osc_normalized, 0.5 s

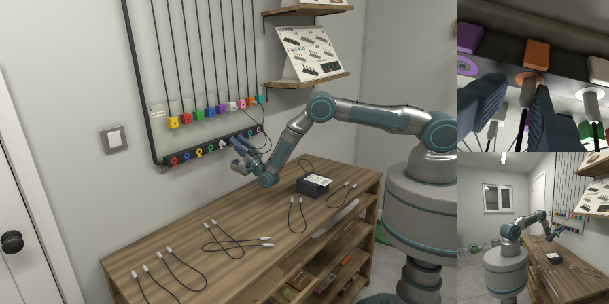R 772 277 305, 81 -2 59, 2 100 0, 27. Base. Camera -103 1182 716, 67 -66 -35, -72 -68 -9

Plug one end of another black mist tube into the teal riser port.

[-0.279, 0.019, -0.284, 0.024, 0.174, -0.005, 0.53, -0.002, 0.000, 0.000]
